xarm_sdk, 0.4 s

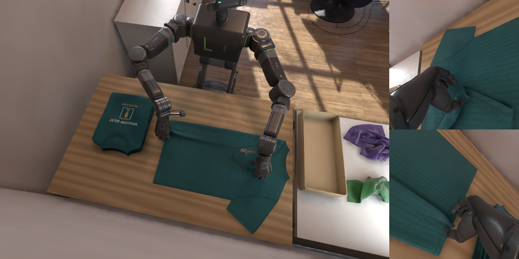R 618 -141 32, -29 -2 -96, 96 6 -29, 40, tips 15 19 124, 21 74 125, 4 74 125, -13 75 121, -28 77 109. L 699 356 37, -21 -9 -97, -89 -39 23, 40, tips 15 -19 124, 21 -75 126, 4 -74 125, -13 -75 122, -27 -77 109. Base. Camera 1002 131 1070, -38 -12 -92, -27 96 -1
right.set_servo_cartesian([617.5, -140.8, 31.6, -163.1, -0.1, 93.6])
right.set_gripper_position(358)
right.move_thumb(15.3, 18.9, 124.2)
right.move_index(20.8, 74.3, 124.9)
right.move_middle(3.7, 74.2, 125.3)
right.move_ring(-12.9, 74.7, 121.3)
right.move_little(-27.8, 76.5, 109.0)
left.set_servo_cartesian([698.6, 356.4, 36.9, 166.9, 0.1, -66.3])
left.set_gripper_position(354)
left.move_thumb(15.5, -19.4, 124.1)
left.move_index(21.1, -74.7, 125.6)
left.move_middle(3.6, -74.0, 125.0)
left.move_ring(-12.6, -74.9, 121.6)
left.move_little(-27.3, -77.3, 109.3)
base.move(0.0, 0.0, 0.0)

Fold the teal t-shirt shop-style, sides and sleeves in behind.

right.set_servo_cartesian([611.9, -143.0, 33.4, -175.2, -0.2, 93.6])
right.set_gripper_position(355)
right.move_thumb(15.2, 19.0, 124.2)
right.move_index(20.8, 74.1, 124.9)
right.move_middle(3.7, 74.1, 125.3)
right.move_ring(-13.0, 74.8, 121.3)
right.move_little(-27.5, 75.8, 109.1)
left.set_servo_cartesian([678.1, 346.1, 35.6, 177.6, 0.4, -66.3])
left.set_gripper_position(355)
left.move_thumb(15.4, -19.6, 124.1)
left.move_index(21.1, -74.6, 125.6)
left.move_middle(3.6, -74.0, 125.1)
left.move_ring(-12.4, -74.5, 121.2)
left.move_little(-27.2, -77.4, 109.4)
